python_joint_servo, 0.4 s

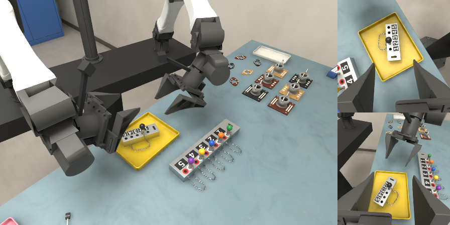R joints 3 38 82 73 25 76, 438 -106 193, -15 90 -42, 99 16 0, 75. L joints 21 36 81 58 57 98, 429 20 122, -13 -54 -83, -97 24 -1, 75. Camera 835 -305 565, -56 48 -68, 62 78 4
right.servo_j([0.056, 0.662, 1.436, 1.272, 0.445, 1.319])
right.gripper.move(0.075)
left.servo_j([0.365, 0.632, 1.416, 1.004, 0.993, 1.718])
left.gripper.move(0.075)

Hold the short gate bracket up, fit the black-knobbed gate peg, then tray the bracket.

left.servo_j([0.357, 0.627, 1.401, 1.031, 0.993, 1.709])
